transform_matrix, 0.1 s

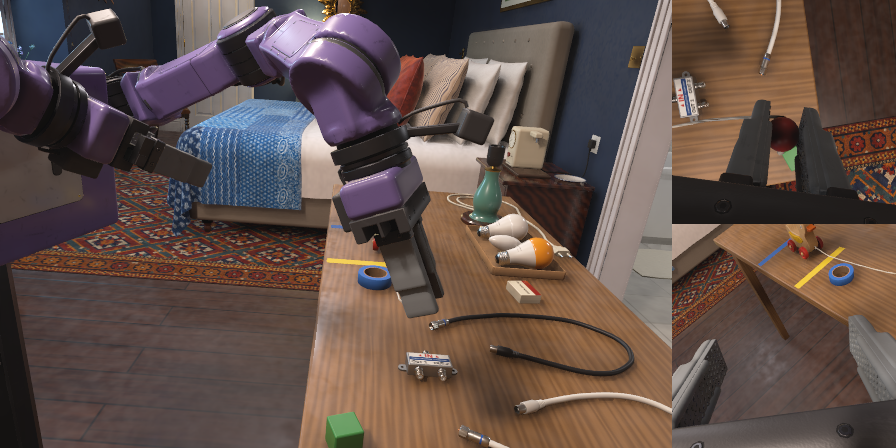R 348 37 248, 15 89 -44, 96 -24 -16, 94. L 657 9 168, 44 1 -90, 4 -100 1, 22. Base. Camera 719 -391 376, -33 88 -34, 92 38 7
right matrix: 0.244 0.957 0.154 0.348 0.394 -0.243 0.887 0.037 0.886 -0.156 -0.436 0.248; gripper: 0.094
left matrix: 0.899 0.037 0.436 0.657 0.035 -0.999 0.011 0.009 0.436 0.006 -0.900 0.168; gripper: 0.022
base: 0.000 0.000 0.000

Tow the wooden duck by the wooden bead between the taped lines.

right matrix: 0.244 0.957 0.154 0.348 0.396 -0.244 0.885 0.038 0.885 -0.155 -0.439 0.248
left matrix: 0.902 0.068 0.427 0.630 0.061 -0.998 0.030 0.043 0.428 -0.002 -0.904 0.147; gripper: 0.000
